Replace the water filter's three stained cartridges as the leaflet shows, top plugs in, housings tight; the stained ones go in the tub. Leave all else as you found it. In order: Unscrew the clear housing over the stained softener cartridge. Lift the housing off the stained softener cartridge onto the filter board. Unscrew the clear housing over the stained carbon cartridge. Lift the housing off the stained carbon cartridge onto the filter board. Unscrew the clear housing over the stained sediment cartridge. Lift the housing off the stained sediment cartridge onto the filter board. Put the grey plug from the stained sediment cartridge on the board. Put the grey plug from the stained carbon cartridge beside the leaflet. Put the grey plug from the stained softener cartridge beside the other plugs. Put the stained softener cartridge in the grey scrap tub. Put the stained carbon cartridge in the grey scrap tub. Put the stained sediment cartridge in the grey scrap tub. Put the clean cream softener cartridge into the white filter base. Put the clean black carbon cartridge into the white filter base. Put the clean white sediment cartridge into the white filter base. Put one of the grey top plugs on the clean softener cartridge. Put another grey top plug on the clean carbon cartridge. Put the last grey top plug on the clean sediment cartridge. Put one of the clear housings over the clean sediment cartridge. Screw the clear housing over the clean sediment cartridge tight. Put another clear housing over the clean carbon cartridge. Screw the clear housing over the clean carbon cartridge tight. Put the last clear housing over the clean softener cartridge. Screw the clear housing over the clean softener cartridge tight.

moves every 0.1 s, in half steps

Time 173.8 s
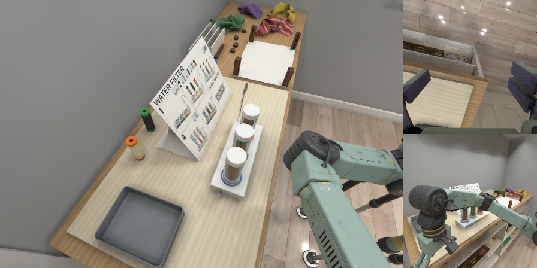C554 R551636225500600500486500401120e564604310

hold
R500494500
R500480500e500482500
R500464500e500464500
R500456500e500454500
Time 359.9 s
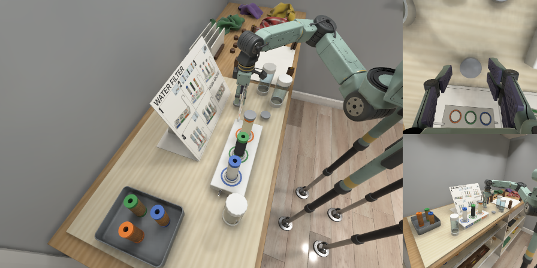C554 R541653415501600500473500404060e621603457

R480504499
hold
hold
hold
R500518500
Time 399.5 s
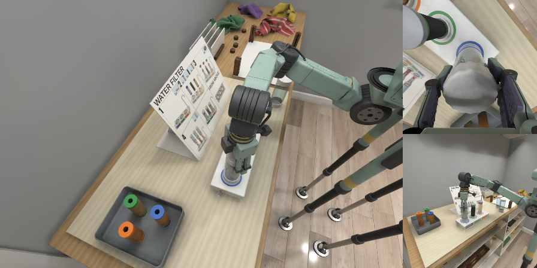C554 R523632321500600500535500406057e563596397

hold
hold
R499502498500508500500
R499502498500550500500
R499502498500594500500
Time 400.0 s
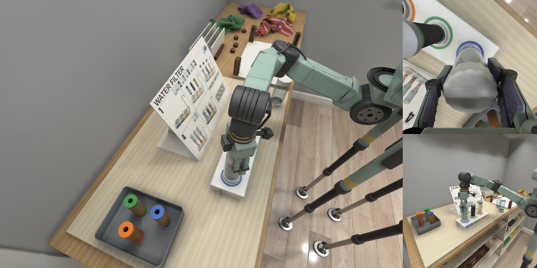C554 R523632321500600500512500401057e564595397

R500502500500616500500
R499502498500624500500
R499502498500624500500
R499502498500620500500
R499502498500620500500e506486500
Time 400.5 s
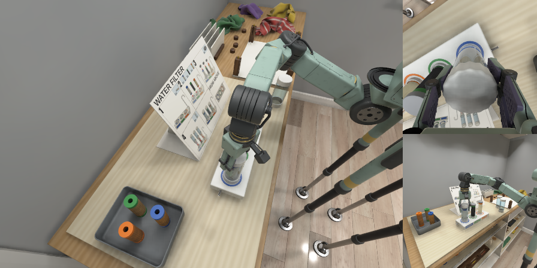C554 R523633321500600500416500446057e567589398

R499502498500620500500e502494499
R497502499500620500500e502496499
R497502499500624500500e499500498
R497502499500622500500e499500498
R497502499500622500500e497504499
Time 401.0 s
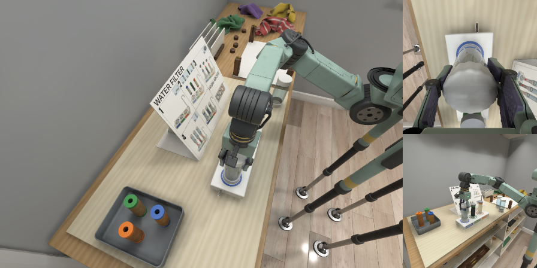C554 R523633321500600500414500551057e567588398

R497502499500622500500
R497502499500624500500e497504499
R497502499500622500500
R497502499500620500500e497504499
R497502499500622500500e498506501
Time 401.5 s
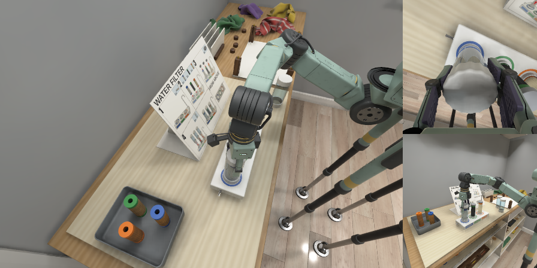C554 R523633321500600500508500600057e567587398

R498502501500622500500e500500500
R498502501500622500500e500502500
R498502501500622500500
R498502501500624500500e498504501
R499502498498616501500
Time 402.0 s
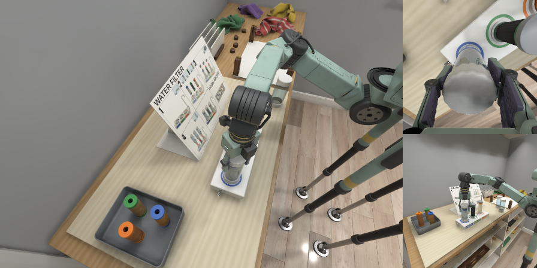C554 R523633321500600500592500540057e567588398

R499502498500580500500e500498500
hold
R499500496498510501500
R499500496498508501500
hold
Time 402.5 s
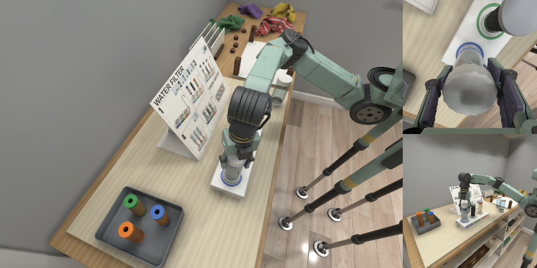C554 R523633321500600501598500519057e567587398

R499500496498506501515
hold
hold
R500500500
hold
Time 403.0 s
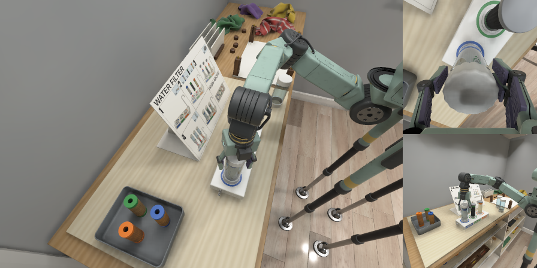C554 R523633321500600500599500517072e567587398

hold
R500496500
R500474500
R500446500
R500422500
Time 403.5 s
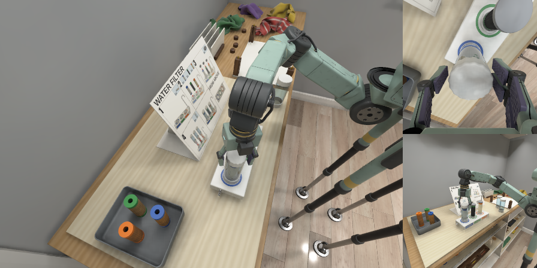C554 R523626321500600500599500517072e568585397

R503414501500498500500
R510422516500486500500
R523440534500472500500
R538462563500456500500
R551482582500442500500e527510582
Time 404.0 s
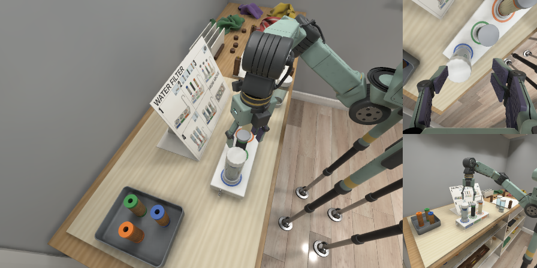C554 R529609330500600499592501540072e573578400

R559496594502430499500e527528594
R562504595502424499500e529538594
R562510597501416497500
R562514595501412497500e546534587
R561516593501408497500e565514585
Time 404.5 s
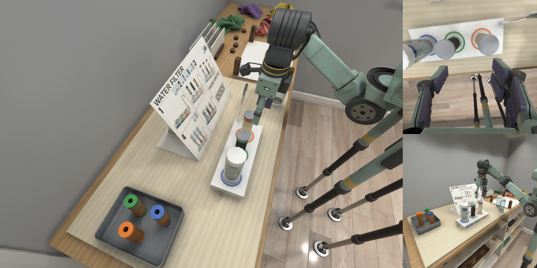C554 R545611355499600499540501591072e583587425

R560514589502408499500e575506579
R559514587501408497500e578510574
R558514590501408497500e588506568
R557512588501410497500e599498562
R560512589502408499500e601506557
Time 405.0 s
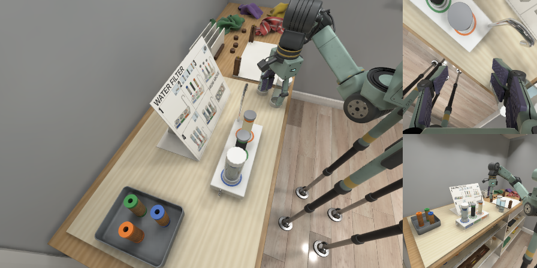C554 R560614379500600500459500591072e606589445

R562510590502410499500e606512551
R563512592501412497500e618510545
R561512593501418497500e625504534
R562514595502420499500e630508525
R560516595502428499500e627512516
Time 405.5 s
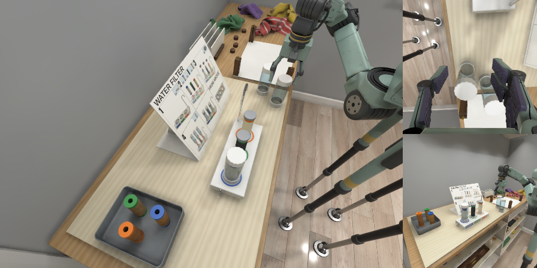C554 R577618403499600500407499537072e637592456

R555520589501440497500e615514506
R542518570501458497500e589508498
R528514549502474499500e566502493
R513508523502488499500e532496495
R505504507e510498499
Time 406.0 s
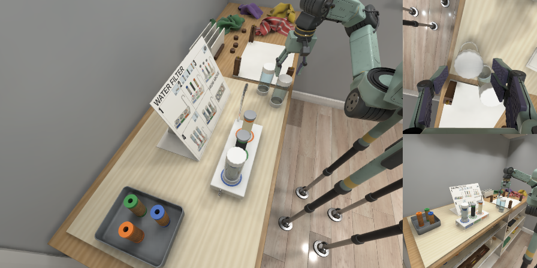C554 R585621417500600500400500509072e659594456

Re500498500
R500500500500500500500
hold
R500502500
R501518502e514490493
R501534504e528486490
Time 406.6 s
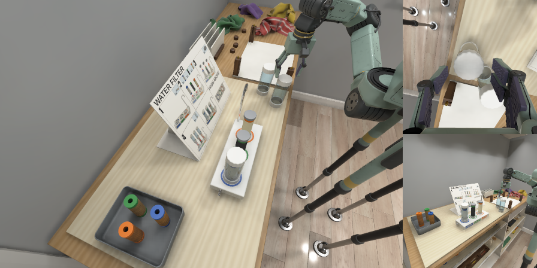C554 R585624417500600500400500509072e660594456

R503546503e526500495
R503552503e514518503
R501558502e507528508
R500558500e505528509
R500550500e505524507
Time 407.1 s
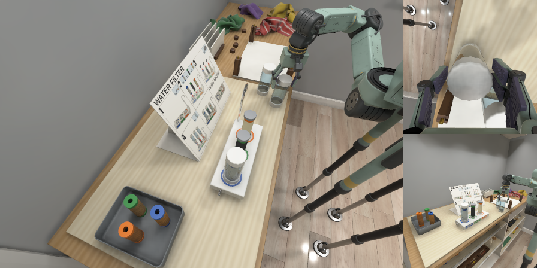C554 R585639417500600500400500509072e664598456

R500536500
R500518500
R500506500
hold
R500500500500500500476
hold
